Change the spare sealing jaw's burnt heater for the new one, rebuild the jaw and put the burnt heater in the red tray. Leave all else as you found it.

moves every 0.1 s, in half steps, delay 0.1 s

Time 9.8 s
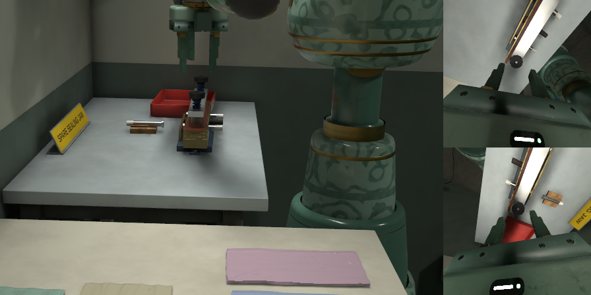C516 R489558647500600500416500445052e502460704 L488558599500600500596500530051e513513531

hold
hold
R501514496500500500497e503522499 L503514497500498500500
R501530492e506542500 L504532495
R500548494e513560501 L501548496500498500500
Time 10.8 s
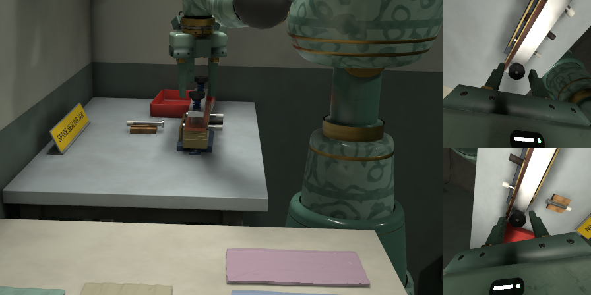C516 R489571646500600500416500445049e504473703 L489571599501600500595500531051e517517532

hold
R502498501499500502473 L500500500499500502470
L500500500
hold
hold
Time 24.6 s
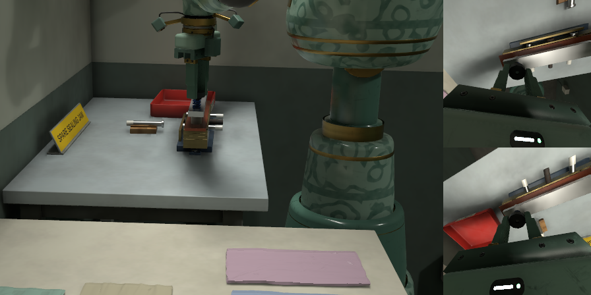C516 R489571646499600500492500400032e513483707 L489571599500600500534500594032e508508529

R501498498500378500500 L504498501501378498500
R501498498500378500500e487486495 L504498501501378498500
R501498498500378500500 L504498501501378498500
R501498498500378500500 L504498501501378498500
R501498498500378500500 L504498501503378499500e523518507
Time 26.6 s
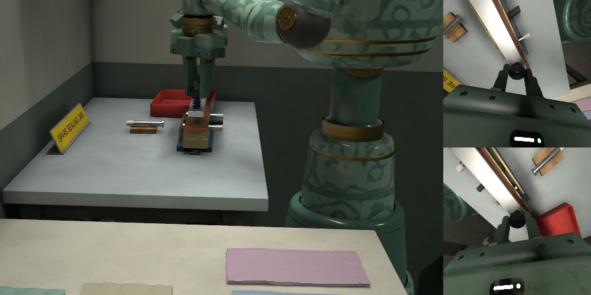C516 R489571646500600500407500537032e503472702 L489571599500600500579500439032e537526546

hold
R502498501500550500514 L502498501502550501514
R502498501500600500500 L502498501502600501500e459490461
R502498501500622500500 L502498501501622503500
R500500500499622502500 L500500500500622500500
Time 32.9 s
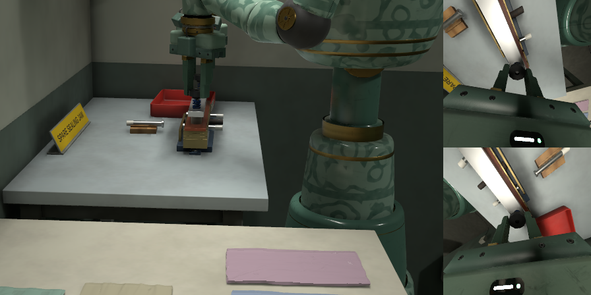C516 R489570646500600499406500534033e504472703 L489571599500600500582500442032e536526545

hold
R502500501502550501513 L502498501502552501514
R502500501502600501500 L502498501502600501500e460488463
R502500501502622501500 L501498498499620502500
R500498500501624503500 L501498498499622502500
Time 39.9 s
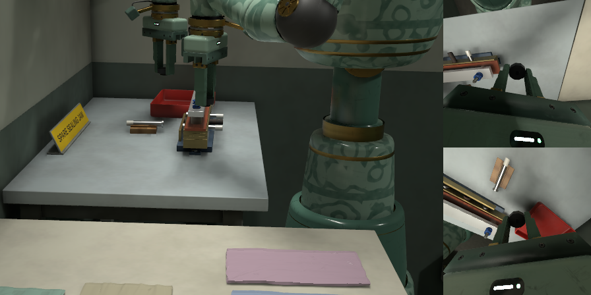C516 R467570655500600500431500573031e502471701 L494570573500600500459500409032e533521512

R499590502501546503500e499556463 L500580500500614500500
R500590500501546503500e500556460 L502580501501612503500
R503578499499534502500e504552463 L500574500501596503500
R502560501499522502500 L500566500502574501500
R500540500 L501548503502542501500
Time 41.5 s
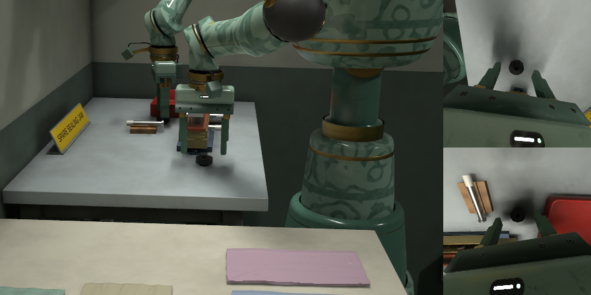C516 R466591655500600500488500599067e502486691 L494592572500600500400500501066e529519512

R501402498500602500500e494430538 L501402498
R503408499500598500500e495434530 L500408500
R507426498500582500500 L499426504
R517446496500564500500 L498444512
R533468493499558497500 L493464529
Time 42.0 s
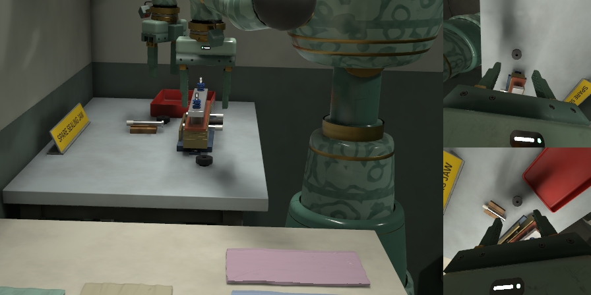C516 R467569655499600500565501576067e502470701 L493569573500600500400500501066e524514507

R549484491499560497500 L490482548
R571494487500576500500 L485494567
R586498483500590500500 L482498581e476510579
R579500485500582500500 L484498575
R559500486500562500500 L489498556
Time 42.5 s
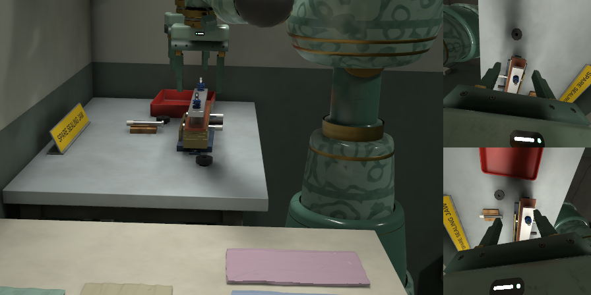C516 R484566652499600500598501520067e505467706 L490566589500600500400500501066e517515520

R531500491498534499500 L494498528
R510500495 L497498507
R503498499501502498500
hold
R500500500500500500500
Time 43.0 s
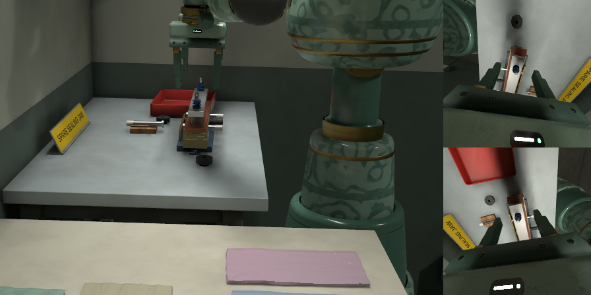C516 R489565650500600500600500498067e506468707 L489565594500600500400500501066e515515527

hold
hold
R498520499 L499522502
R498542499e492520482 L499544502
R498556499e491530477 L500558500
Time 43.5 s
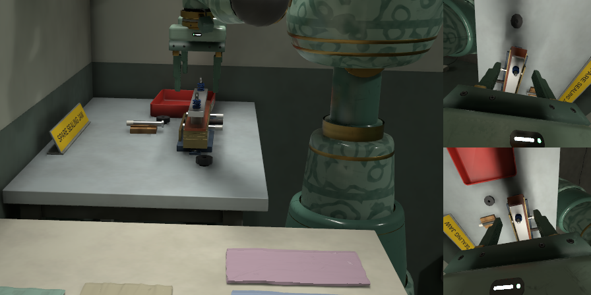C516 R489569650500600500600500498067e506469707 L489569595500600500400500501066e516515528

R498562499 L500562500
R502566501 L502566501
R502562501500500500500 L501562503
R502548501 L500550500
R500532500 L500534500
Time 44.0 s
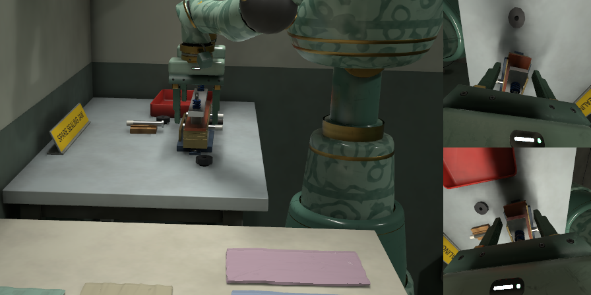C516 R489585650500600500600500498067e505479701 L489585595500600500400500501066e520518531

R500516500 L500516500502500501500
hold
L501500498
R500500500500500500460 L500500500500500500460
R500500500500500500460 L500500500500500500460
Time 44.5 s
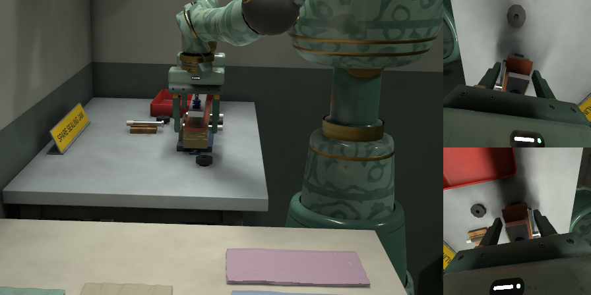C516 R489588650500600500600500498067e505482699 L489589595500600500400500501066e521519532

R502500501500500500460 L500498500500500500460
R500498500500500500490 L500498500500500500490
R500498500500500500490 L500498500500500500490
R500498500500500500490 L500498500500500500490
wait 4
R500484500 L500482500
R500466500 L500466500
R500444500 L500444500
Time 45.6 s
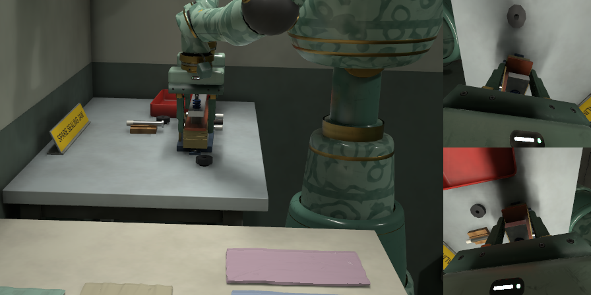C516 R489588650500600500600499498050e505482700 L489588595500600500400500500050e521519531

R501430498 L503432499
R501426498 L501426498
R501428498 L501428498
R500432500 L500438500
R500446500 L500446500
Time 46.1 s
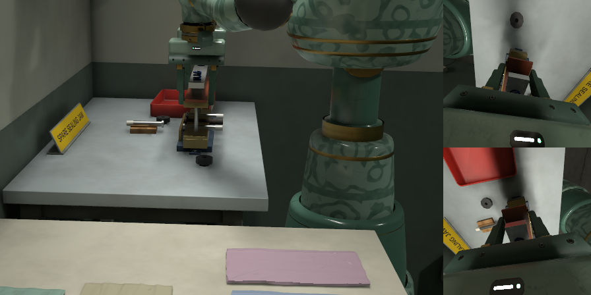C516 R489572650500600500600500498050e506472705 L488572595500600500400500500050e518516528

R501468498 L501466498
hold
hold
R489494483 L490494481
R476494463 L478494464
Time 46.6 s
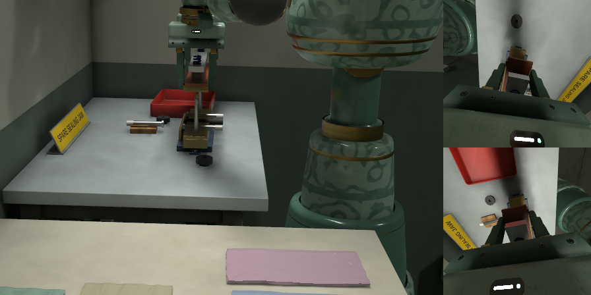C516 R489565650500600500600500498050e506468707 L488566595500600500400500500050e516515528

R465494450 L466494449
R463494445 L463496445
R462492447 L463494445
R462492447499500502500e469498445 L465494446
R463494445 L464494443
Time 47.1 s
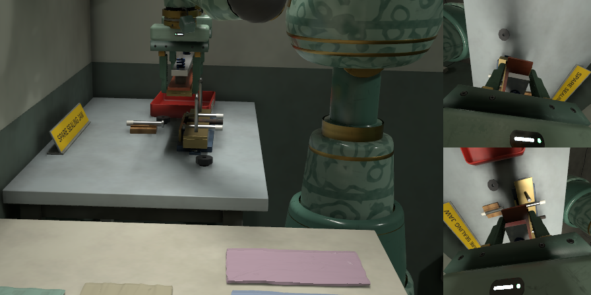C516 R480566638501600501600499498050e498470695 L480566583500600501400500500050e515513519

R461494445 L464496443
R461492445 L464494443
R462492447 L466494444
R464492448 L467496447
R465496452 L468498449
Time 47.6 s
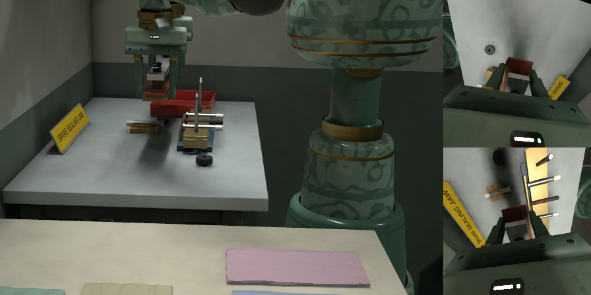C516 R470566623501600500600499498050e492471681 L469566568500600502400500500050e514509511

R475510465 L476512461
R486526480 L488528476
R494542493 L497544490
R497552501 L503554499
R501558503 L504562500
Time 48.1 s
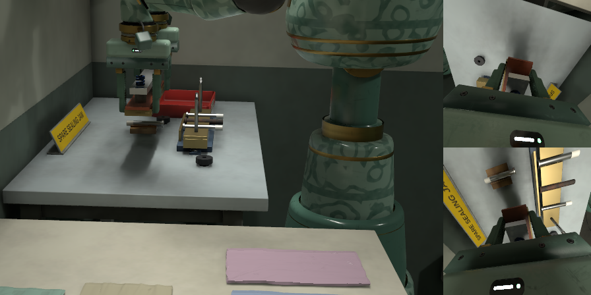C516 R464572615501600500600499498050e491478670 L463572560500600502400500500050e515509509

R502558501 L504562500
R500560500 L505562498
R501558503 L504560500
R501552503 L504554500
R499542502 L504546500
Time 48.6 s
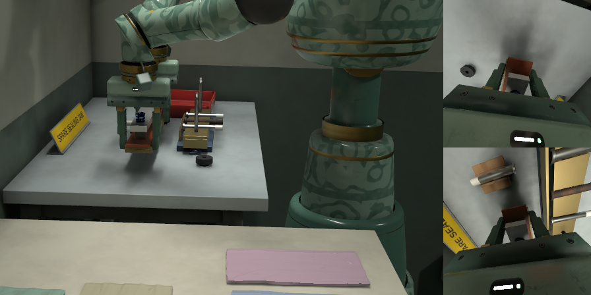C516 R464590615502600499600498498050e496490664 L464590560500600502400500500050e517513515

R499526502 L504530500
R500512500 L504516500
R499506502 L504508500
R500510500501500503516 L504510500496500499516
L503506499
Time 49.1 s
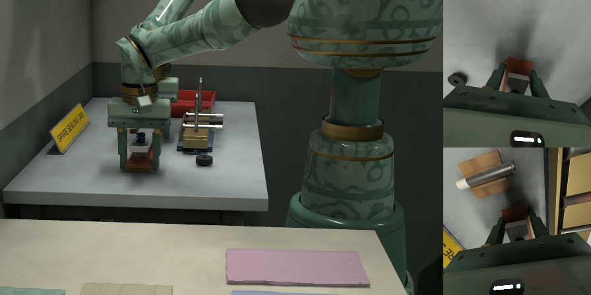C516 R465598615501600499600499498050e499496659 L464598560500600502400500500050e517515520

hold
hold
L502500501
hold
hold
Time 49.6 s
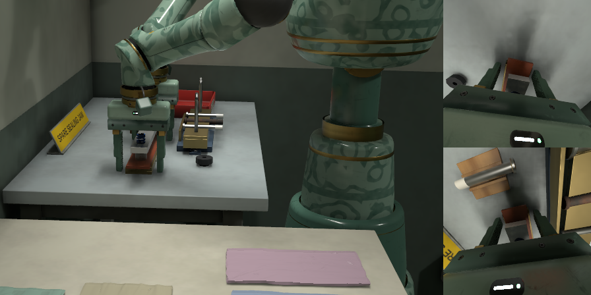C516 R464599615500600500600500498066e500497658 L464599560500600500400500500066e517515521

hold
hold
R502472501e484474515
R502442501 L502494501
R499418502500498500500 L502472501
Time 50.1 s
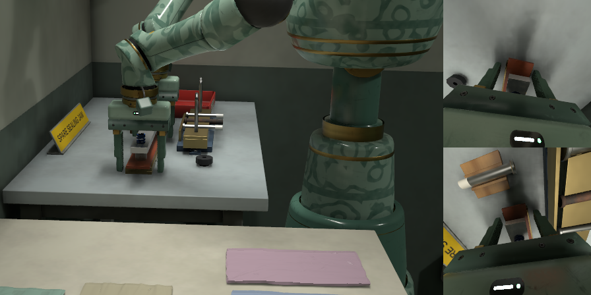C516 R464595615500600500600500498066e499495659 L464599560500600500400500500066e517515521

R501410503500494500500 L500448500
R498422510500476500500 L500426500
R493446523501454498460 L502416505500498500500
R484472547501432498460 L503426520500488500500
R473488571501414498465 L503446537500476500464
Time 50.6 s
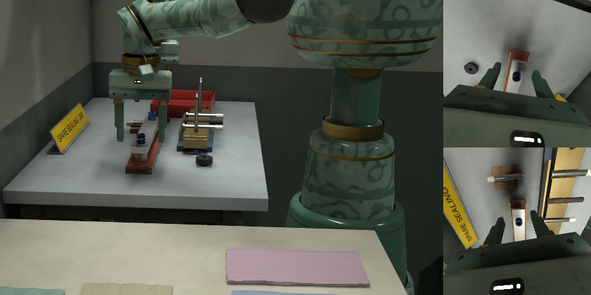C516 R463577619500600500598500522039e493482671 L464583561500600500400500499066e517512514

R468498589501400498500e510492553 L506468562500466500500
R465500598501392498500 L508482580501460498500
R464498600501388498500 L511492594499454497500
R465498598501388498500 L512498603498448499500
R471500581500406500500 L512498608500446500500
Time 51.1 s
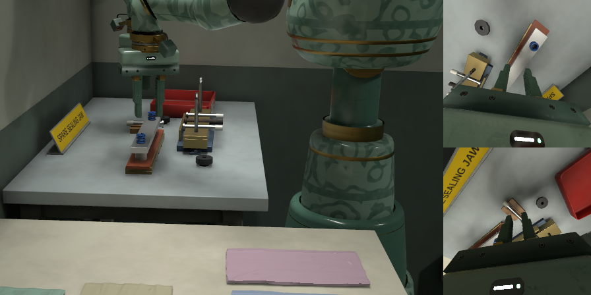C516 R454576643500600500539500592019e496480684 L466577580500600500407500464030e514513524

R479500560500430500500 L512498608500448500500
R488498532500462500500 L511498607500448500500
R496498509 L511498605502448501500
L514498597502450501500
L520498587502454501500
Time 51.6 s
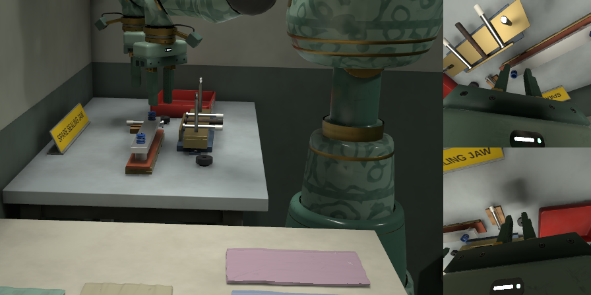C516 R450576654500600500498500600019e499481690 L470577609500600500434500425030e514513550

L534496569500460500500
L550498549500462500500e516502525
L569498526500460500500e519518490
L584500511502456501500e528530472
L592508501500456500500e543538471
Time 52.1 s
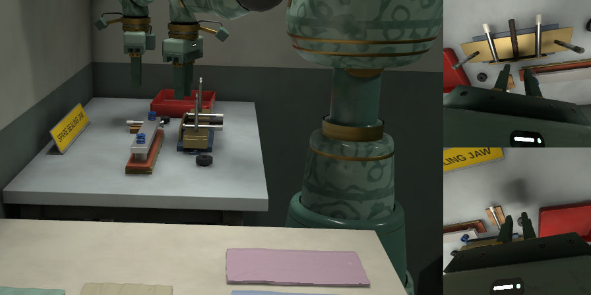C516 R450577654500600500498500600019e499481690 L482577623500600500468500405030e517512561

L585514501501458498500e548536480
L562526500501464498500e530524488
L532532500500474500500e507506492
L513522499500486500500e497500497
hold
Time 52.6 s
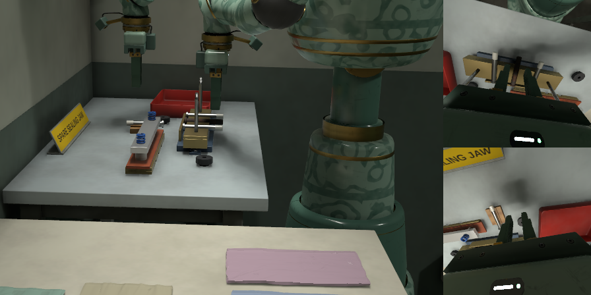C516 R450576654500600500498500600019e499481690 L498582623499600500499500400030e526519556

L500500500501500498500
hold
hold
L503520499
L503538499500502500500
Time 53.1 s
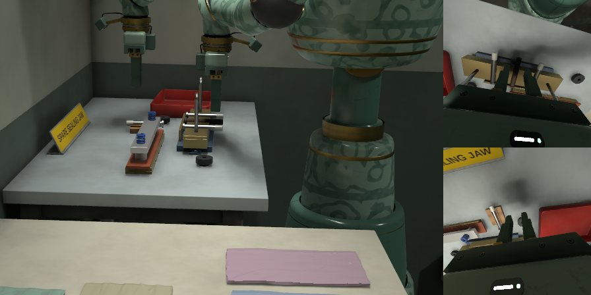C516 R450576654500600500498500600019e499481690 L498583623500600500499500400030e525519556

L503540499
L503530499e494496504
L501516498e492496499
hold
hold
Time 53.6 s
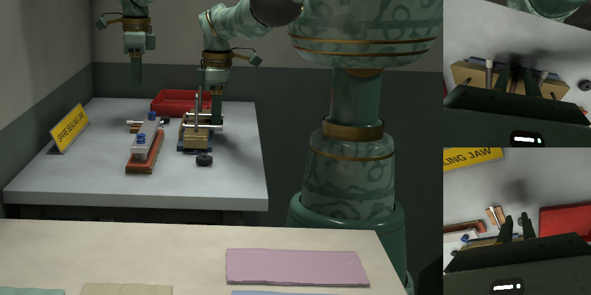C516 R450576654500600500498500600019e499481690 L499591622500600500499500400030e525518557

L500500500500500500470
hold
hold
L501498498
hold
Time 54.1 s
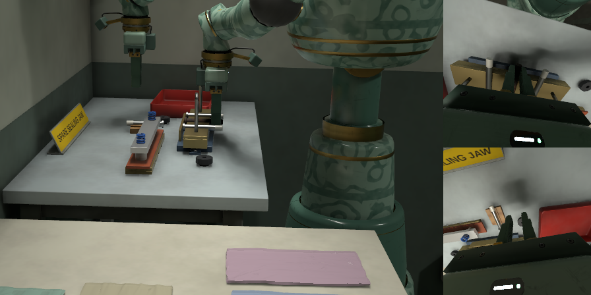C516 R450576654500600500498500600019e499481690 L499591622500600500499500400011e525518557

hold
hold
R501500487 L502486501
R500500472 L502472501500502500500
R501498458 L505464493500510500500
R500498451e486498469 L509466482500522500500
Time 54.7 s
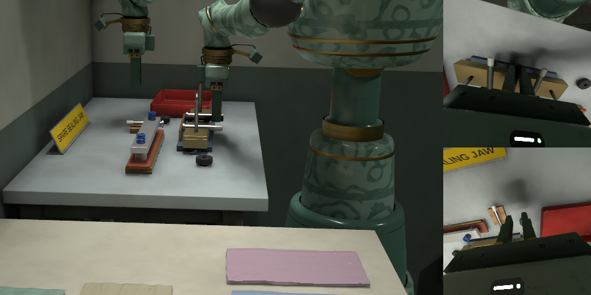C516 R450577651500600500498500600019e499482688 L499588622500600500498500400011e525518556

R500498451500498500500e485498466 L519478467500548500500
R499500457 L529490453499574502500
R500502466 L535496441499592502500
R502504473 L540500436498598499500
R502508479 L535506443498588499500e485492439
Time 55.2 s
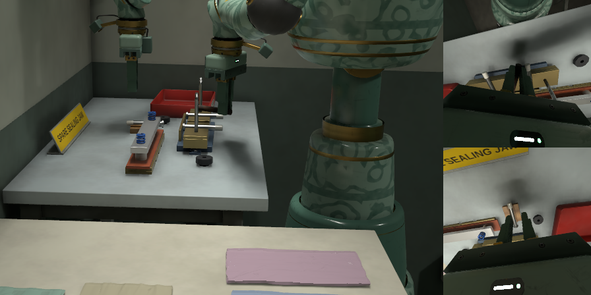C516 R450577640500600500497500600019e496482680 L504583613499600501449500414011e523520543

R499512485 L527514457498574499500
R500516489 L516528474500566500500
R500520494 L509542486500566500500
R501528498 L505552493500572500500
R501534498 L503554499500570500500
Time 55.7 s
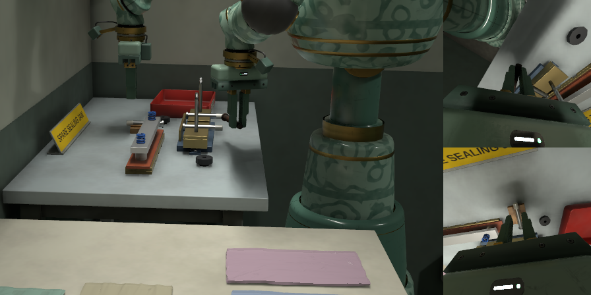C516 R450580636501600500497500600019e496485676 L510589602500600500405500468011e520519533

R500532500 L500544500500546500500
R502524501 L500528500500518500519
R502512501 L500512500
R500504500 L503504499
hold
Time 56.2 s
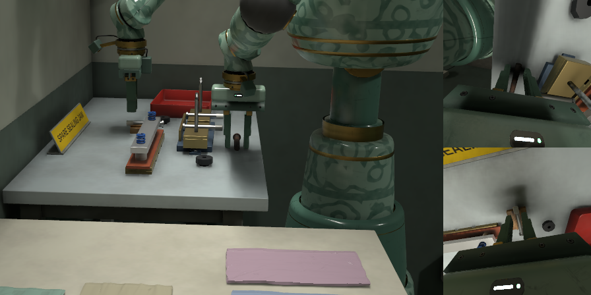C516 R450588636501600500497500600019e497490672 L510599602500600500400500502030e520518535

hold
hold
R501516498499500502500
R499532497
R499534497
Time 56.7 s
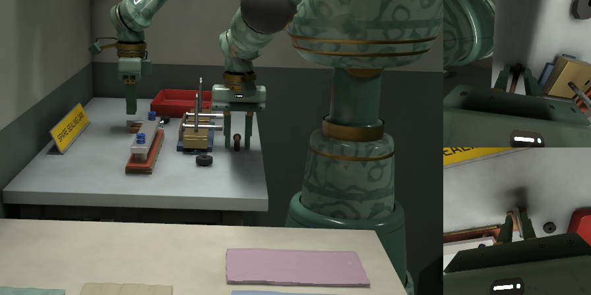C516 R450590636500600500497500600019e498491671 L510599602500600500400500501030e520519535

R498526499
hold
R500504500
hold
R503500499500502500481
hold
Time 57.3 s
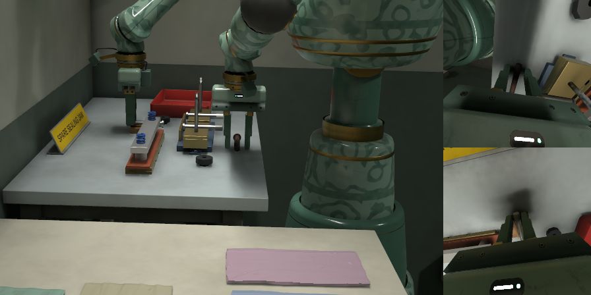C516 R450595635500600500497500600019e499495665 L510599602500600500400500501030e520519535

hold
hold
hold
hold
R500482500 L500472500
R502464501500506500500 L500442500500500500536
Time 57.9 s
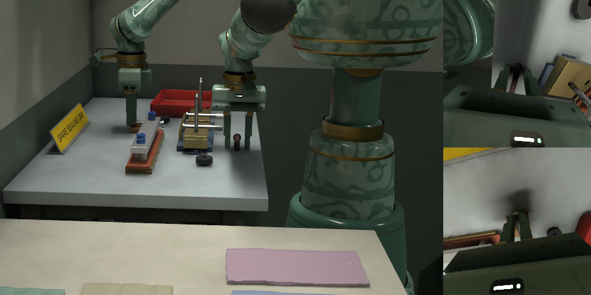C516 R450595635500600500498500600011e499495666 L510599602500600500400500501030e520519535

R508454501500536500500e484460541 L499422497
R521454502500572500500e485456546 L495420490
R539466504500596500500e492462548 L489442468500500500500
R558484505498606499500e501474548 L484470442
R571496506498612499500e506482545 L476488418
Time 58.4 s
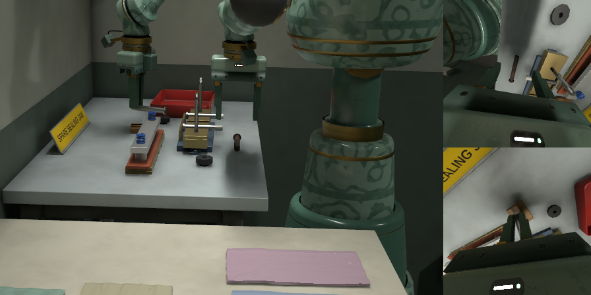C516 R454585636499600500542500591011e496486677 L509582599500600500400500501066e515515528

R574498507498618499500e508488541 L469496402
R574500503498620499500 L467500402
R572500496498620499500 L464500409
R570500484500620500500 L448500429
R568500473500620500500 L431500450
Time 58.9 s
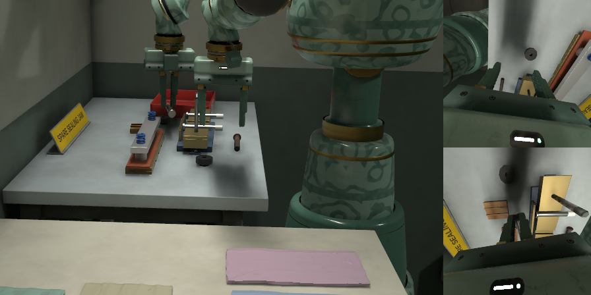C516 R473584636499600500600501507011e499484687 L501580576500600500400500501066e516509507

R565500465498620499500 L412500462
R562500462498622499500e507520492 L400500464
R563500460498622499500e509524488 L396500464
R560500461498616499500e512528490 L400500464
R551500468498596499500 L417500470
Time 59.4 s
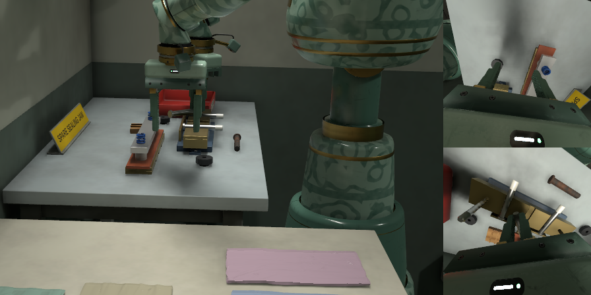C516 R490585627499600500551501414011e502489687 L477581564501600500400501501066e511503505

R539500476498574499500 L439498481
R520500486500542500500 L469498490
L491498496
hold
R502498501
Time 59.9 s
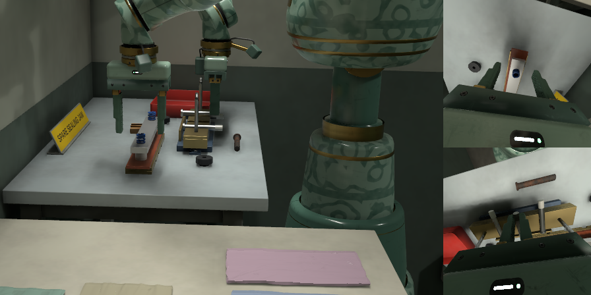C516 R498585622500600500498500400011e504494685 L464581560501600500400501501066e507501508

hold
R500500500499502502500
R504508501
R506516502500502500500
R506518502500502500500
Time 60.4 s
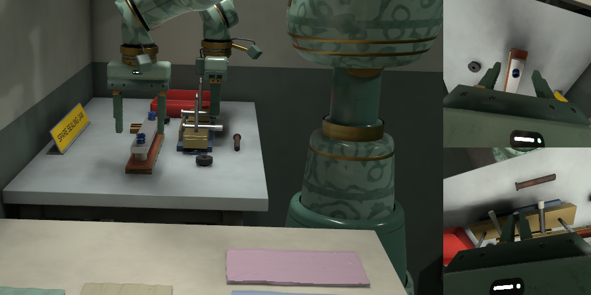C516 R498585622499600500497500400011e504494685 L464581560500600500400500501066e507501508

R503516499
R503516499
R500516500500500500517
R499510502
hold
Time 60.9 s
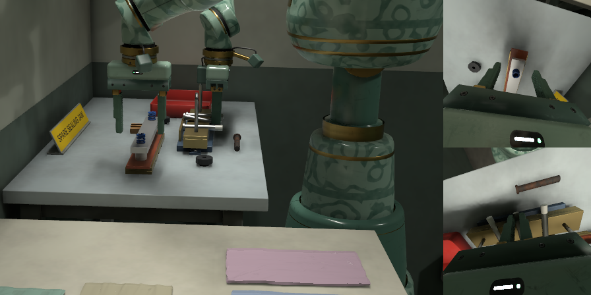C516 R499590622499600500496500400023e506497684 L464581560500600500400500501066e507501508

hold
R500496500
R502482501
R502468501
R500474500
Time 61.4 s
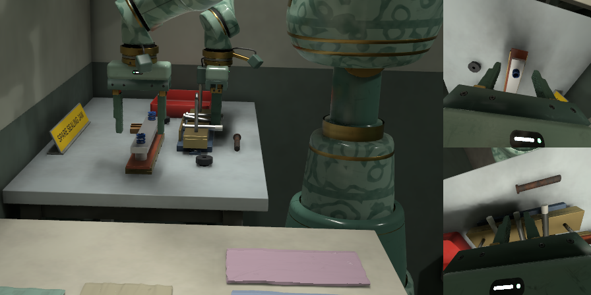C516 R499589622499600500496500400028e506496684 L464581560500600500400500501066e507501508

R501490498
hold
hold
R496510499
R494520500
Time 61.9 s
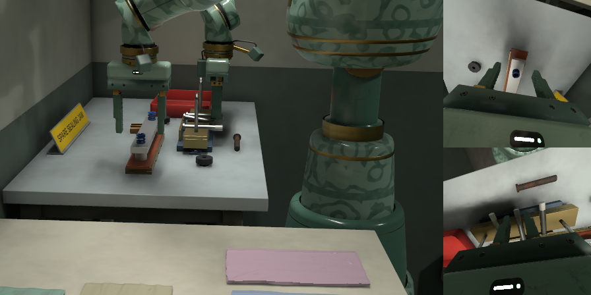C516 R499586622499600500497500400028e505495685 L464581560500600500400500501066e507501508

R494524500
R497522501
R500512500
R500504500500500500472
hold
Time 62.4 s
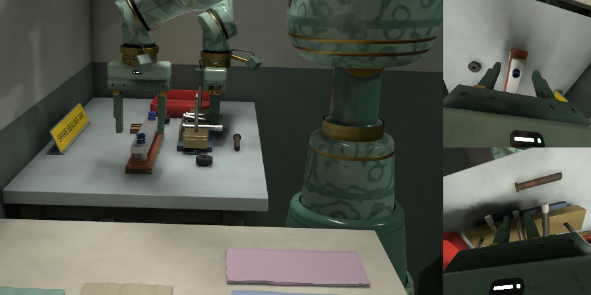C516 R498591622499600500497500400028e506497684 L464581560500600500400500501066e507501508

R500500500
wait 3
R500498500
R502494501
R504494500
R506498500
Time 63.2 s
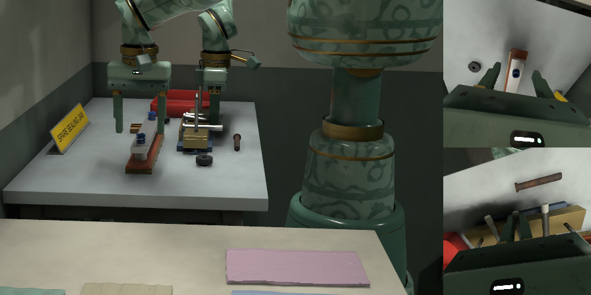C516 R498591622499600500496500400011e506497684 L464581560500600500400500501066e507501508

R506502500
hold
R502504501
R500504500500500500517
hold
